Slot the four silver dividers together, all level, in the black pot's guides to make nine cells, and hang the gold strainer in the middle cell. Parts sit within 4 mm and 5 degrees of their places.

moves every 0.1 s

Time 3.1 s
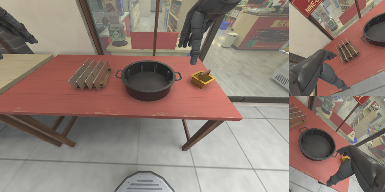C548 R535532327500600500501500600096t515488623i521606624m504606625r487607622l472604602e604511276 L405530330500600500499500400096t515512623i521394624m504394625r487393622l472396602e373531254

R501499499 L501499499
hold
Li501500500r500511501l500502501
Li502500500m501500500r500542494l502524507
Li502500500m502500500r502563467l506554496
Lr503550448l507560468
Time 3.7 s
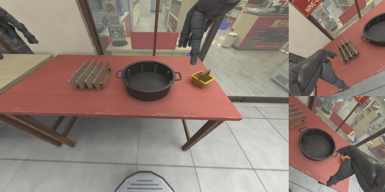C548 R534532327500600500501500600096t515488623i521606624m504606625r487607622l472604602e604511276 L405530330500600500499500400096t515512623i523395624m505394625r488439613l474424609e373531254

Ll505537455
Ll501510465
Ll500500486
Lr500499495l500499494
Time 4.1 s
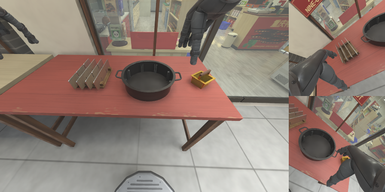C548 R534532327500600500501500600096t515488623i521606624m504606625r487607622l472604602e604511276 L405530330500600500499500400096t515512623i523394624m506394625r490461570l478461563e373531254

B503503497
B510511490
B520522480
B530532472
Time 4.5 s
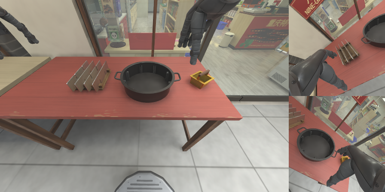C548 R534532327500600500501500600096t515488623i521606624m504606625r487607622l472604602e603512278 L405529331500600501499501400096t515512623i523394624m506394625r490460566l479461560e371531256

B536538466
B539541464
B539541463
B535537466
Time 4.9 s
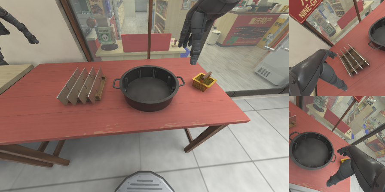C548 R535532327500600499501500600096t515488623i521606624m504606625r487607622l472604602e605511276 L405531330500600500499500400096t515512623i523394624m506394625r490460566l479461560e374531254

B530531471
B521522479
B511512488
hold
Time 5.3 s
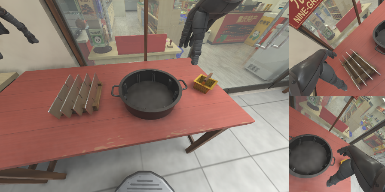C548 R535532326500600499501501600096t515488623i521606624m504606625r487607622l472604602e606511274 L406530330500600499499499400096t515512623i523394624m506394625r490460566l479461560e374531253

hold
hold
hold
hold
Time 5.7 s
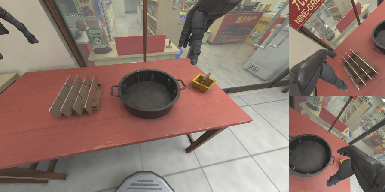C548 R534532327500600500501500600096t515488623i521606624m504606625r487607622l472604602e604512277 L405530330500600500499500400096t515512623i523394624m506394625r490460566l479461560e373531255

hold
hold
hold
hold
